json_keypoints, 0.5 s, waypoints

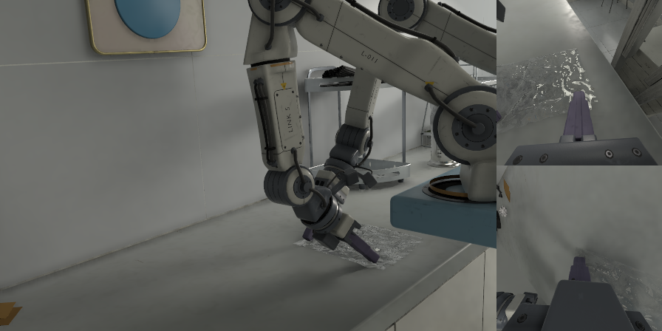R 636 123 17, 3 66 -75, -3 -75 -67, 0. L 475 141 16, -18 -70 -69, -97 25 0, 0. Camera 8 885 379, 71 -67 -20, -70 -71 -7
{"right": {"points": [632.7, 43.2, 106.6, 636.1, 130.4, 23.7, 635.6, 115.5, 10.4]}, "left": {"points": [496.5, 224.9, 98.7, 465.2, 143.6, 15.6, 484.5, 138.6, 15.6]}}

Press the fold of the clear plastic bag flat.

{"right": {"points": [635.7, 42.7, 104.4, 638.9, 130.1, 21.7, 638.4, 115.0, 8.1]}, "left": {"points": [487.7, 225.6, 97.9, 456.3, 144.6, 14.5, 475.6, 139.6, 14.4]}}
